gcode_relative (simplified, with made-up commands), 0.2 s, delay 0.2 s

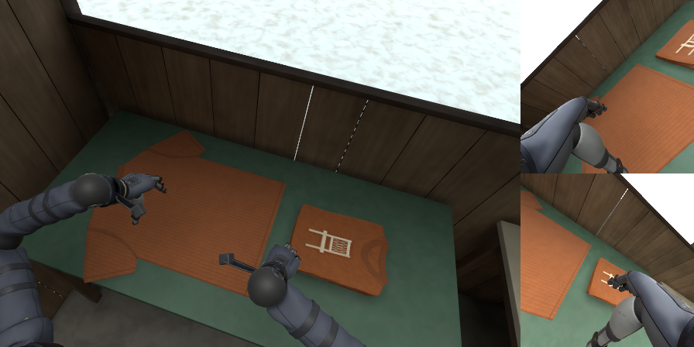R 498 -104 284, 0 0 -100, 100 0 0, 96, tips 15 -12 123, 21 106 124, 4 106 125, -13 107 122, -28 104 102. L 490 279 315, 0 0 -100, -100 0 0, 96, tips 15 12 123, 21 -106 124, 4 -106 125, -13 -107 122, -28 -104 102. Base. Camera 208 -152 1078, 56 22 -80, 46 -89 7

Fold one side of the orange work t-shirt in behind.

T1 G91 G1 X-0.1 Y4.8 Z-8.6 A0.0 B0.0 C1.0 S77.3
T1 M100 (thumb) 0.1 7.2 0.4
T1 M100 (index) -0.1 -8.6 0.5
T1 M100 (middle) 0.0 -6.4 0.0
T1 M100 (ring) 0.0 -6.6 0.1
T1 M100 (little) 0.0 -4.9 1.5
T2 G91 G1 X-3.6 Y8.6 Z-11.4 A0.0 B0.0 C1.3 S77.7
T2 M100 (thumb) 0.1 -7.2 0.4
T2 M100 (index) -0.1 8.6 0.5
T2 M100 (middle) 0.0 6.4 0.0
T2 M100 (ring) 0.0 6.6 0.1
T2 M100 (little) 0.0 4.9 1.6
